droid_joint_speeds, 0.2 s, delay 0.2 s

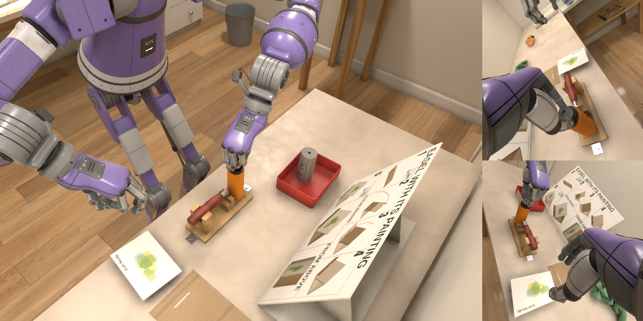R joints 34 66 9 105 90 -82 -30, 439 -370 222, 0 0 -100, 72 70 0, 51, tips 15 14 124, 24 80 125, 7 80 125, -10 40 66. L joints 113 21 -103 94 94 -40 -9, 474 -86 145, 0 1 -100, -19 98 1, 10, tips 16 -29 124, 15 -63 126, 6 -45 63, -10 -44 55. Torso joints 453. Base. Camera 887 -520 803, -46 50 -74, 72 69 2

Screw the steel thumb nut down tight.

[0.00, 0.00, 0.00, 0.00, 0.00, 0.00, 0.00, 0.48, 0.000, 0.000, 0.000, 0.000, 0.000, 0.000, 0.000, 0.000, 0.000, 0.000, 0.000, 0.000, -0.12, -0.17, 0.21, -0.38, 0.30, -0.50, -0.90, 0.91, 0.000, 0.055, 0.015, -0.010, -0.056, 0.015, 0.000, 0.000, 0.000, 0.000, 0.000, 0.000, 0.000, 0.000, 0.000, 0.00]
